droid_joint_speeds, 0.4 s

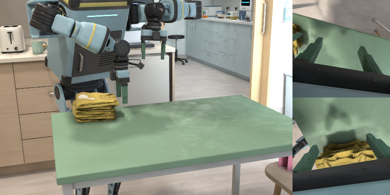R joints 116 27 -116 102 -91 66 6, 464 -123 73, 1 -1 -100, 93 -38 1, 107. L joints 114 36 -88 121 92 -85 62, 403 101 212, 5 -11 -99, 38 92 -8, 80. Torso joints 453. Base. Camera 1691 -952 469, -76 59 -26, 62 78 -2

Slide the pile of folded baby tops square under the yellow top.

[0.11, 0.03, 0.07, 0.06, 0.11, 0.10, -0.03, 0.02, 0.00, 0.00, 0.00, 0.00, 0.00, 0.00, 0.00, 0.27, 0.000, 0.000, 0.000, 0.000]
